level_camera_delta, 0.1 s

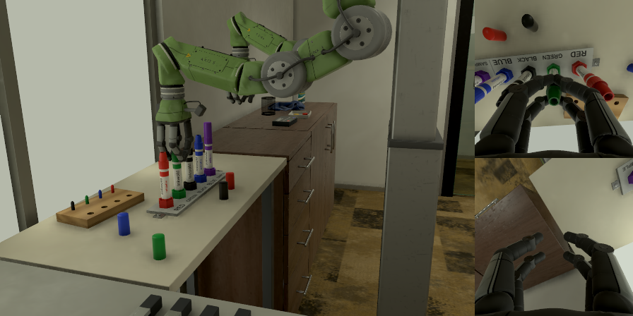R 11 194 1561, 0 100 0, -76 0 -65, 31, tips 19 -24 147, 18 24 146, -18 23 147, -18 -23 146. L -164 278 1093, 0 100 0, -44 0 -90, 0, tips 19 5 145, 18 -5 146, -18 -5 146, -18 5 146. Base. Camera 398, -1 25 97, 100 2 0

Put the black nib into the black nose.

R500500500500500500499t500501499i500500500m500500500r500500500 L500500500500553500500t500480488i500531480m500529481r500469480 B500500500
